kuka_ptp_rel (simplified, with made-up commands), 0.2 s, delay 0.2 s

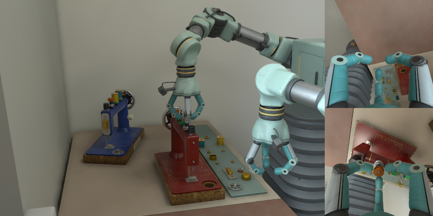R joints 116 5 -115 79 -86 89 -46, 521 15 224, 0 0 -100, -9 -100 0, 30, tips 0 -23 133, 20 12 133, -20 12 132. L joints 91 67 -84 132 -124 116 44, 360 302 167, 0 0 -100, 95 30 0, 33, tips 0 24 133, 21 -12 132, -21 -12 132. Torso joints 350. Base. Camera 711 1112 600, -10 -95 -29, -99 11 -3

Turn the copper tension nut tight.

R: PTP_REL {A1 -0.23, A2 0.11, A3 0.36, A4 -0.01, A5 -0.46, A6 0.34, A7 -18.26}
R: GRIP(20.1)
R: SET_thumb({thumb_x 0.0, thumb_y 2.5, thumb_z 0.0})
R: SET_index({index_x -2.0, index_y -1.5, index_z -0.1})
R: SET_middle({middle_x 2.1, middle_y -1.5, middle_z 0.0})
L: GRIP(33.2)
